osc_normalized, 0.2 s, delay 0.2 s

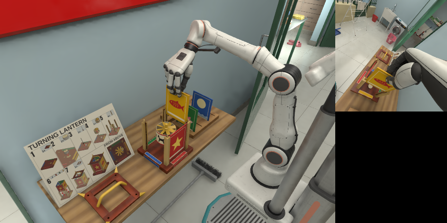R 500 235 355, -1 7 -100, -9 99 7, 0, tips 21 55 176, 34 75 178, 9 75 177, -15 61 79, -31 59 72. Base. Camera -145 899 948, 58 -54 -61, -66 -75 3

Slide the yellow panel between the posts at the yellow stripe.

[0.001, -0.005, -0.233, 0.000, 0.000, 0.000, 1.00, 0.000, 0.000, 0.000, 0.000, 0.000, 0.000, 0.000, 0.000, 0.000, 0.000, 0.000, 0.000, 0.000, 0.000, 0.000, 0.000, 0.000, 0.000]
